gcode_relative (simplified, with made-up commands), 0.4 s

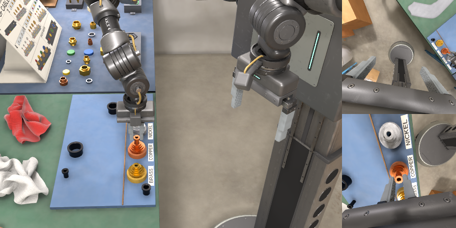R 371 -303 86, 0 0 -100, -83 55 0, 19. L 363 136 465, 0 0 -100, 0 -100 0, 110. Camera 895 547 1020, -47 -60 -65, -80 60 2

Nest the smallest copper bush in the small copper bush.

T1 G91 G1 X0.6 Y-0.1 Z-9.3 A0.0 B0.0 C0.0 S9.0
